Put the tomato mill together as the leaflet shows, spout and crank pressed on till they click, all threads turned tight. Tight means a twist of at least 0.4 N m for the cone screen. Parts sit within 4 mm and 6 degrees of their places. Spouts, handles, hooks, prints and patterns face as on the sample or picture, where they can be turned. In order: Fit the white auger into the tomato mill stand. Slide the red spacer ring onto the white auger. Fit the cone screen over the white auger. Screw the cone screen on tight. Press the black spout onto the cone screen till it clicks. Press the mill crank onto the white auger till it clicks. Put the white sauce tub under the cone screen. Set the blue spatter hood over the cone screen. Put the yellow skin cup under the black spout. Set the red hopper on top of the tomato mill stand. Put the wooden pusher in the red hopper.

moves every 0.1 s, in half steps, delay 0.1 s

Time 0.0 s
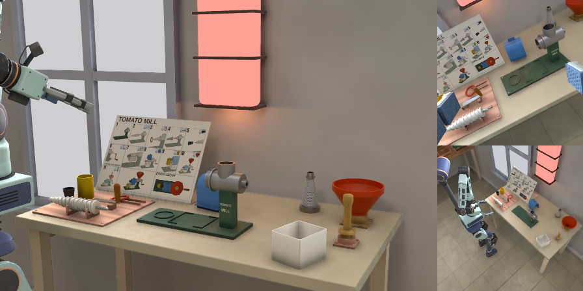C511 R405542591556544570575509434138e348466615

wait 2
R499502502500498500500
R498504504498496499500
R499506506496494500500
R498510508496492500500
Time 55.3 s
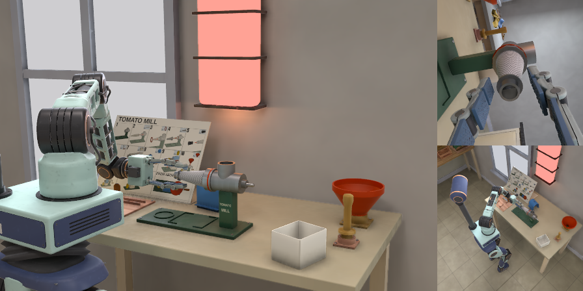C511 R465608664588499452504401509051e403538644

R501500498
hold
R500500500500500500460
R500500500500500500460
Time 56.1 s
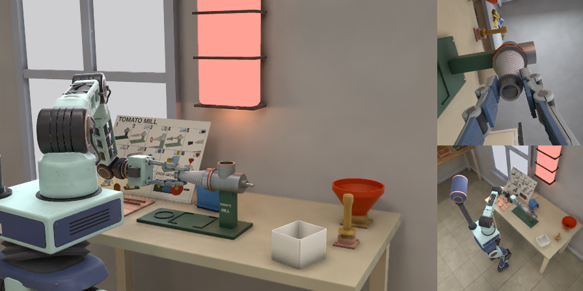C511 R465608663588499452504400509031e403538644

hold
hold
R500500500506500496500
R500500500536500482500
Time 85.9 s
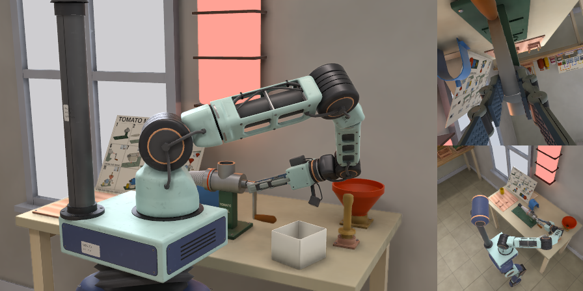C511 R524609632417534545452500412022e556531536

R479504512
R485502508
R494502504
R500500500
R506500496
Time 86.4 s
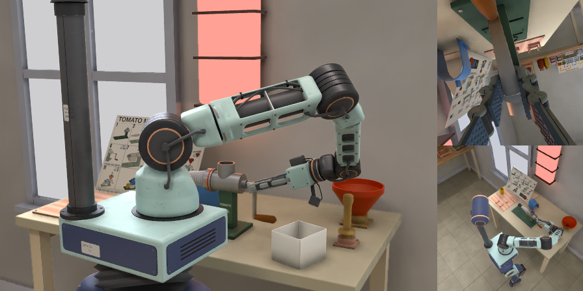C511 R524609632417534545452499412022e556531536

R506500496
hold
R504500497
hold
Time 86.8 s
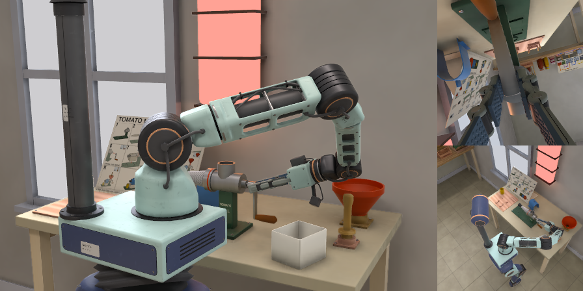C511 R524609632417534545452499412022e556531536

R504498497500500500516
hold
hold
hold
R503498499
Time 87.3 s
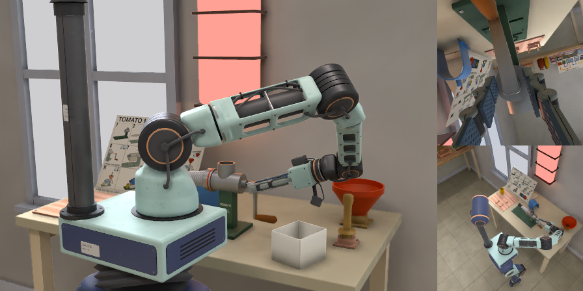C511 R525609631417534545452499412038e556531536

R514488494
R528474484498500499500
R535470473494502490500
R536474466487502480500
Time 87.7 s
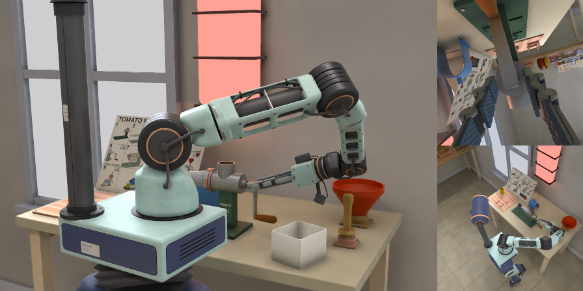C511 R528606629417535545452499412038e555529534

R526488468479504474500
R511504477478504472500
R505512480476504471500
R504512478476504471500
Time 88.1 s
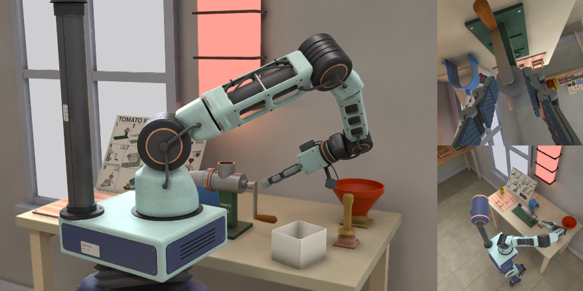C511 R534603623428557540449496414038e548510533

R507510477477504469500
R507510477476504471540
R506510478476506471540
R506510478477504469540
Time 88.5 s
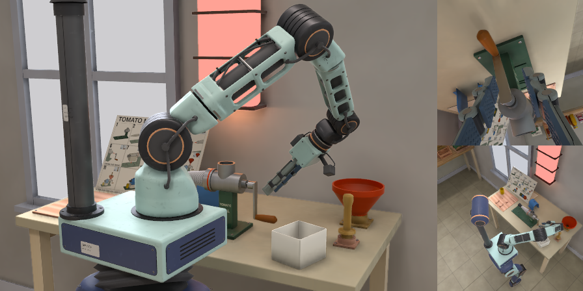C511 R535606617445578531444493417044e537495537

R505510476477504469540
R507510477476504471540
R506510478476504471540
R504510478476504471540
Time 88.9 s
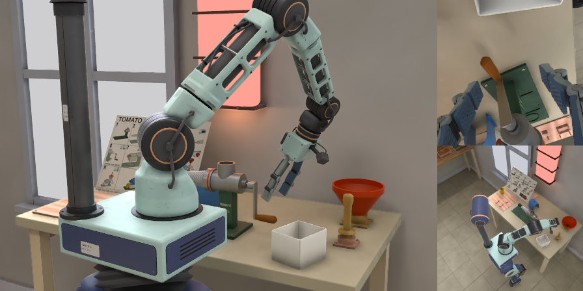C511 R536608613463591520440493420090e528488542

R505510476476506471532
R507510477477506469500
R506508478477504469500
R504508478476504471500
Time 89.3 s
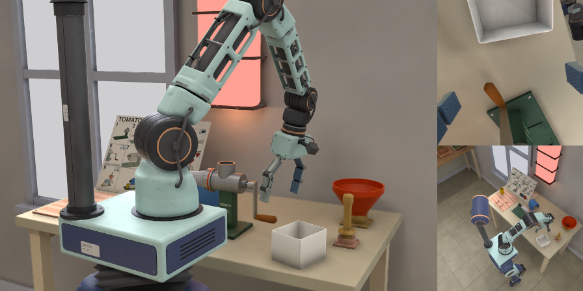C511 R538610607488599502435493425136e513480552

R507508477476504471500
R507510477476504471500
R507510477475506468500
R505510476477506469500
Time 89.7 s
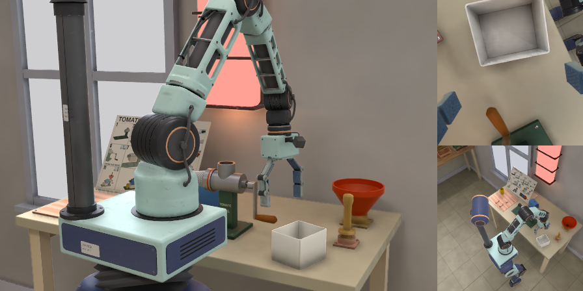C511 R539612603507599487431495427136e506479558

R507514477476504471500
R508522475478504472500
R510532480484504479500
R508536484489502486500
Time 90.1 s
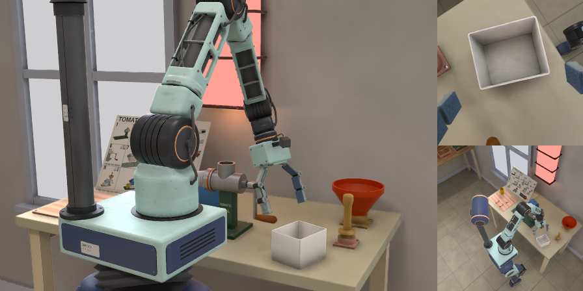C511 R541616597529590469428499431136e497484572

R505524489
R501508498
hold
hold
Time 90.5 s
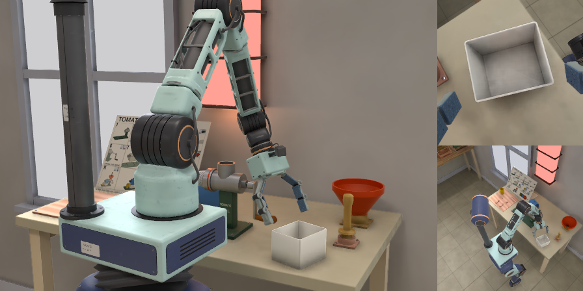C511 R542620595533588466427500431136e497486575

hold
R502512496
R503526495
R506538492
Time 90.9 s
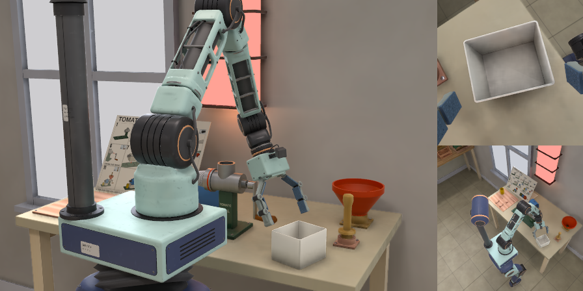C511 R543623595533588466427500431136e498487576

R506546492
R506540492502500501500
R505530494
R504518495
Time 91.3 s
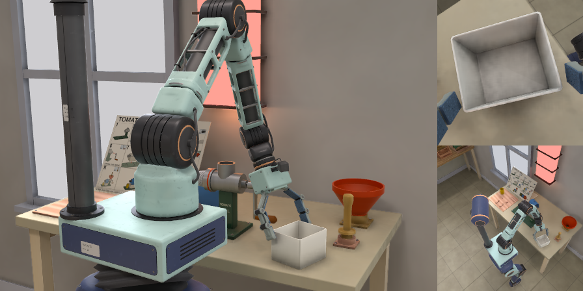C511 R544631593532588466427500432136e500492581

R502508501
R500502500
hold
R500500500500500500474
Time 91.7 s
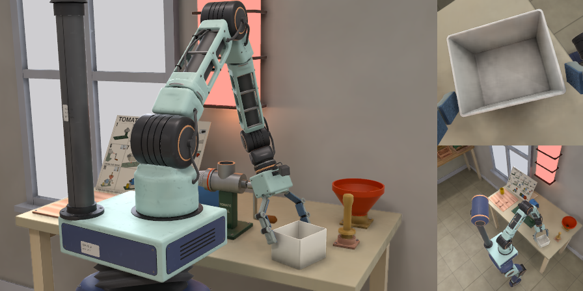C511 R544632593532588466427500431136e501493581

hold
hold
hold
hold
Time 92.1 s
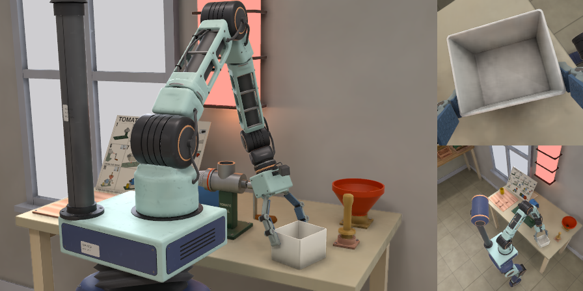C511 R544632593532588466427500431115e501493581

hold
hold
R500500500500500500494
hold
hold
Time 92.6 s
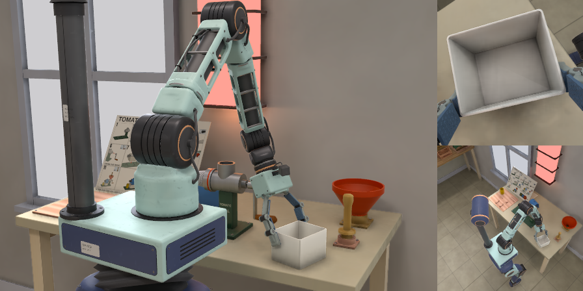C511 R544632593532588466427500431114e501493581

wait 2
R500480500
R496458500500498500500
R480440506500488500500
R462438510498478499500
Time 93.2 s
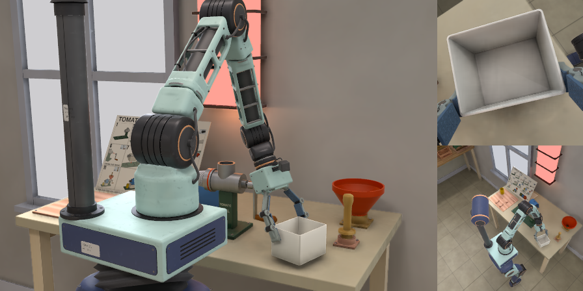C511 R543626593533589467428500430114e498487576

R444454515498470499500
R436478518500466500500
R434492517500464500500
R434494517497464501500
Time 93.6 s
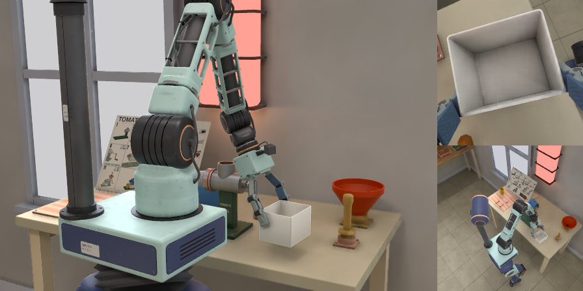C511 R531618597540588476447501415114e488480571

R433492519499464502500
R431492518499462502500
R432492516500464500500
R434492517500464500500
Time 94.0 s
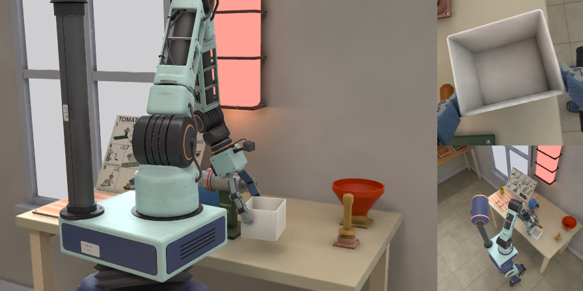C511 R516617600545588487473500404114e480477568

R433492519500464500500
R433492519500464500500
R435494520499464502500
R433496519499462502500
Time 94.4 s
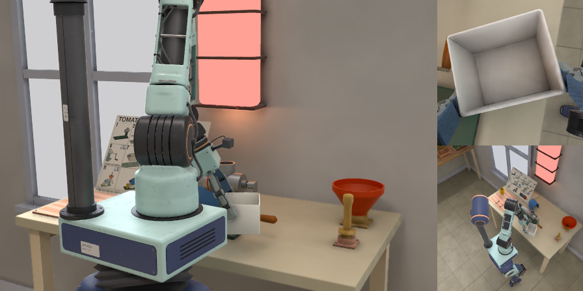C511 R502615605547588500500500400114e473474565

R437496521500464500500
R437496521500464500500
R439498521500464500500
R439500521500462500500
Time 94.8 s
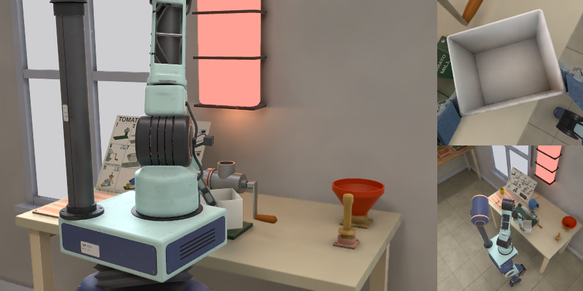C511 R490614609546588512525500403114e470473564

R442502523500464500500
R443504526499464502500
R447508528499464502500
R451510527500464500500
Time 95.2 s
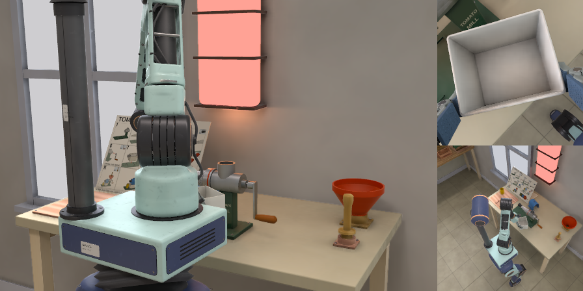C511 R475615615540588525554500416114e465474564

R452514530500462500500
R455518534502462501500
R462524537502464501500
R468528542500464500500
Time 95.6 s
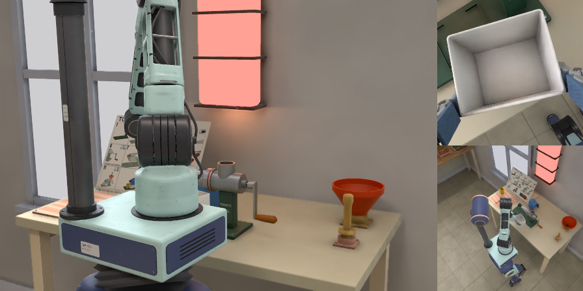C511 R465619622531588535575500434114e463477569

R484530552500470500500
R504526560502478501500
R521518566502486501500
R532508567
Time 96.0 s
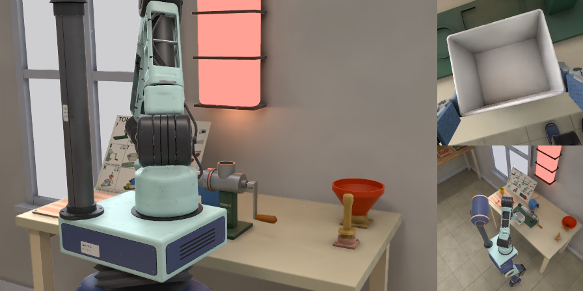C511 R463625634523588541587499451114e465482577

R535502566
R534502563
R530500557
R524500543
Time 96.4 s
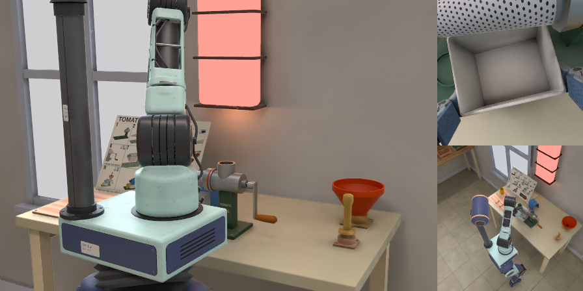C511 R471626648523588541588499452114e468486582

R513498524
hold
R500498500500500500500
hold
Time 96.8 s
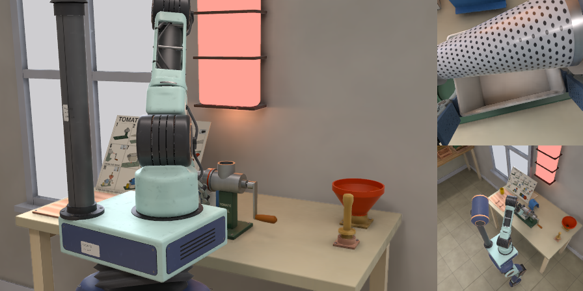C511 R473626652523588541588500452114e469487583

hold
R500508500
R500514500
R500516500
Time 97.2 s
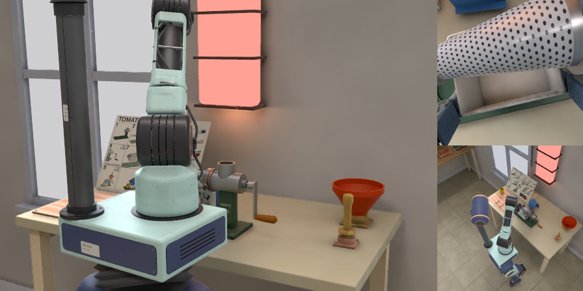C511 R473627652523588541588500452114e469488584

R500514500
hold
R500502500500500500514
hold
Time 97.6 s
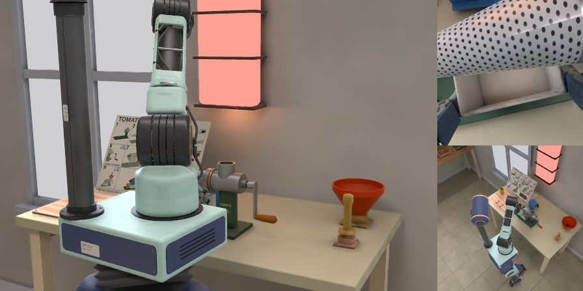C511 R473629653523588541588500452115e469489586

hold
hold
hold
hold
R495480491
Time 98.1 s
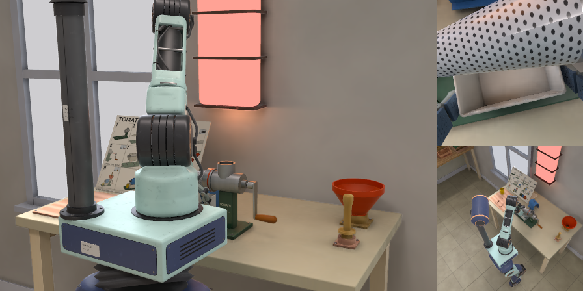C511 R473630653523588541588500452128e469489586

R488458483
R473436478
R458426482
R431440505497502501500
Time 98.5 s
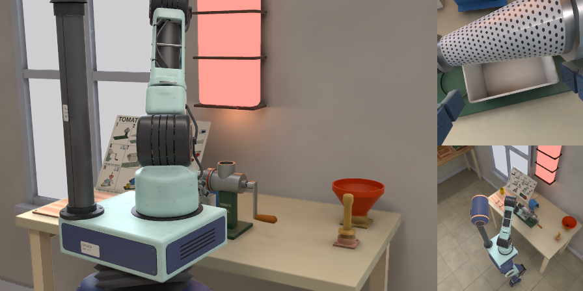C511 R469619649523588541588500452128e467481576

R411468528495504502460
R400484545495504502460
R403484549497504501460
R407482555499504502460
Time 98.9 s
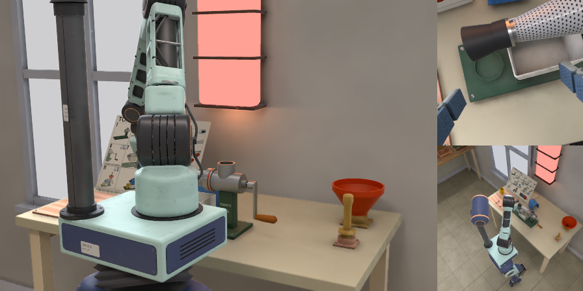C511 R453612654523590538587499450121e465482578

R413482565498504504460
R426484580498506504469
R446486589498506504500
R479490599499504502500
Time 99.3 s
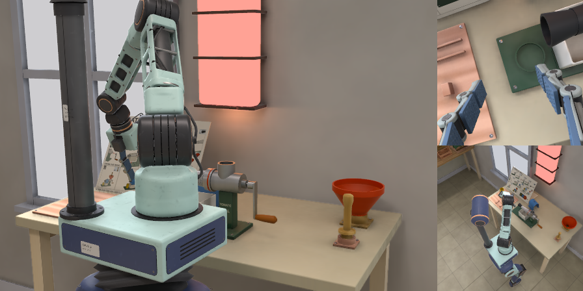C511 R432608670523591535584499446064e458495590

R515494603499504502500
R550494595499504502500
R573490578501504503500
R594484559501504503500
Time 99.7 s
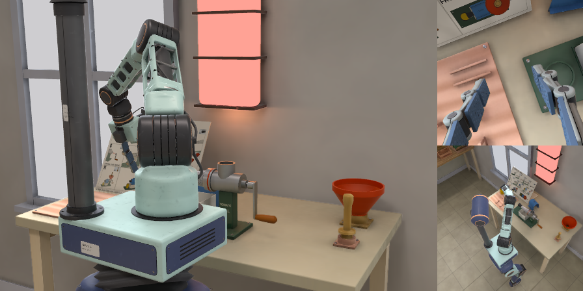C511 R437607690523592531582498443064e462507599

R602482538499504502500
R608482525499504502500
R608482515499504502500
R608480506499504502500
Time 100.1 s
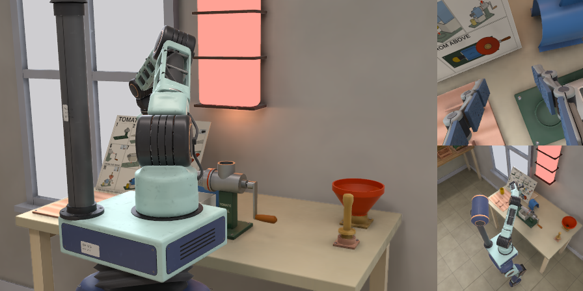C511 R456604698522593529581499441064e471508600

R609480499497504501500
R606482496497504501500
R599488497499504502500
R574506498
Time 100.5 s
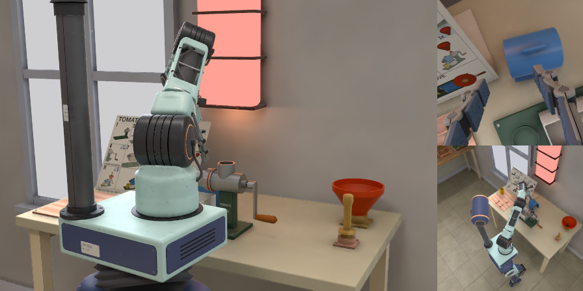C511 R480599698522594527579499439064e483506598

R547522500498502499500
R519520502
hold
hold
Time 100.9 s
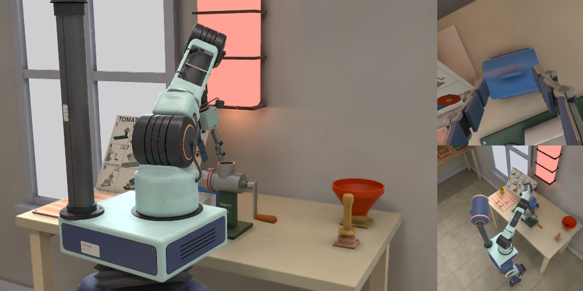C511 R491602698522594526578499438064e488508598

hold
R501518503
R505536504
R505544504
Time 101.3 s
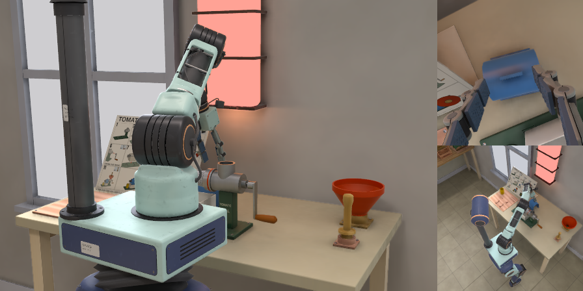C511 R491603698522594526578499437064e488508598

R504538506
R501526503
R502510501
R502502501
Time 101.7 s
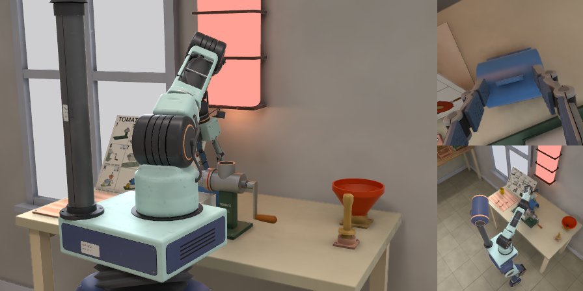C511 R492612699522594526578499438064e488513600

hold
R500502500500500500468
hold
hold
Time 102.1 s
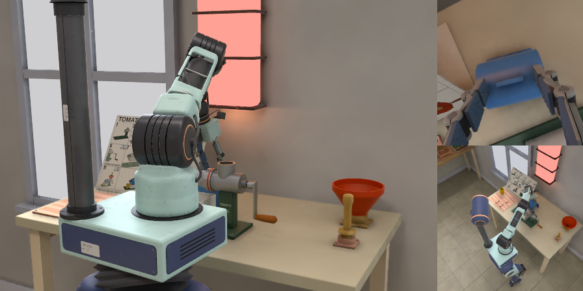C511 R492612699522594526578499438063e488513600

hold
hold
hold
hold
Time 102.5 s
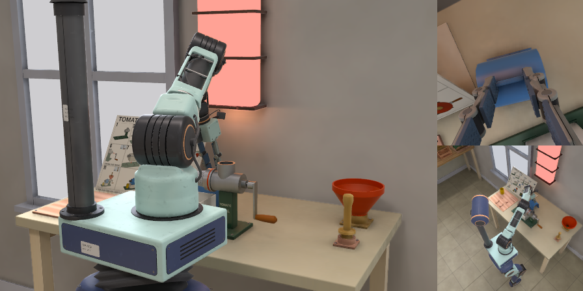C511 R492612699522594526578499438037e488513600

R500498500500500500493
R500498500502500501504
hold
R500500500500500500500
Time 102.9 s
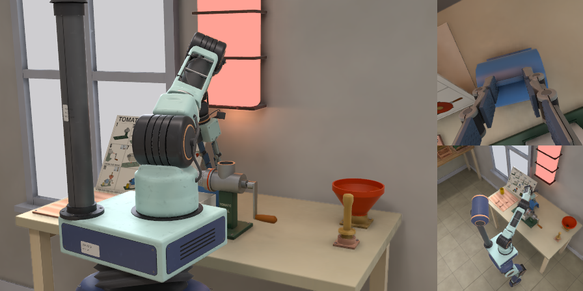C511 R492612699522594526578499438037e489513600

hold
hold
hold
hold
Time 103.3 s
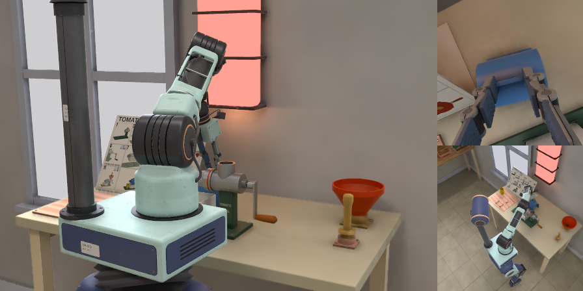C511 R492612699522594526578499438037e489513600

R500480500
R499456497
R494428484500498500500
R487414467500496500500e510442461
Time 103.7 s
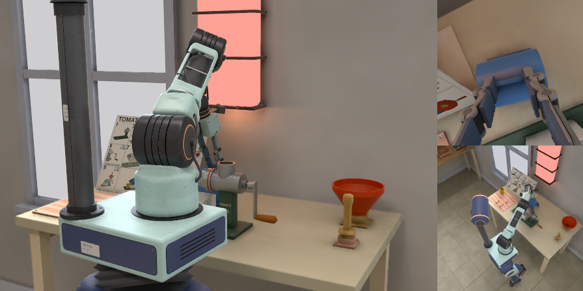C511 R492603698522594527578500438037e489507597

R481410453500494500500e509432449
R479412443497492501500e503428444
R474414439497492501500
R475418437498492499500
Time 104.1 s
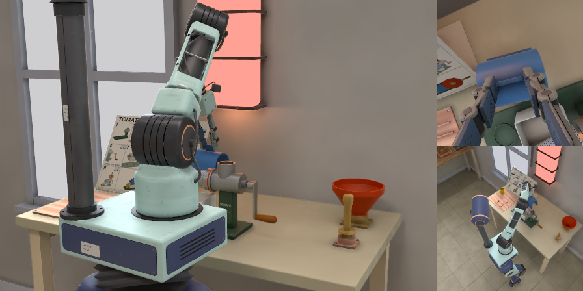C511 R487584686520594528582500442037e490492585

R474420434498492499500
R471422431497492501500
R470428428497492501500
R469436425498490499500
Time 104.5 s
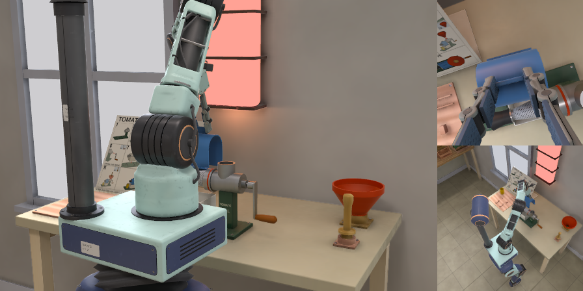C511 R481567671518594529585500447037e487478568

R467458422498490499500
R469488423497492501500
R480534450
R493570481
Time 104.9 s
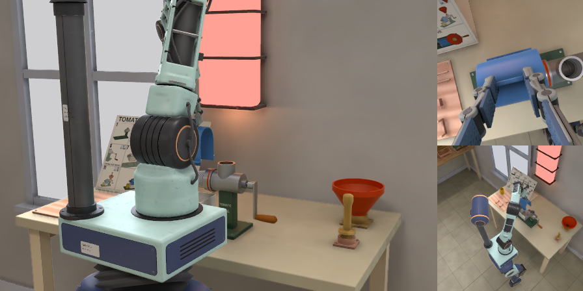C511 R475562657517594530588499452037e483471556

R500590500
R499586502
R498568499
R498552499
